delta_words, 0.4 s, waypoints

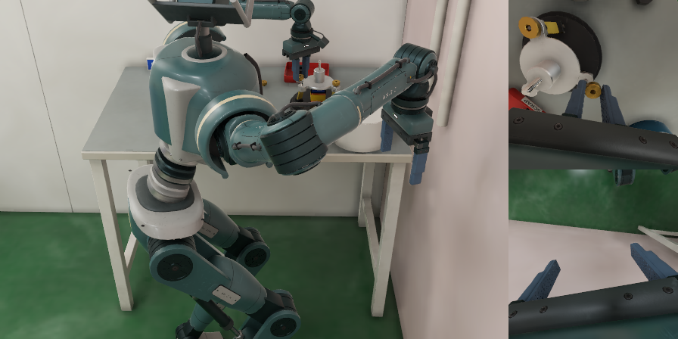R 275 662 970, 0 100 0, -29 0 96, 110. L 129 830 1705, -1 100 0, -84 0 -55, 24. Base. Camera 977, -1 57 82, 100 2 0

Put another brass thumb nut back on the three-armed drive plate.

R right 0 L right 8 down 4 away 10 ccw 11 close 9 B500500500
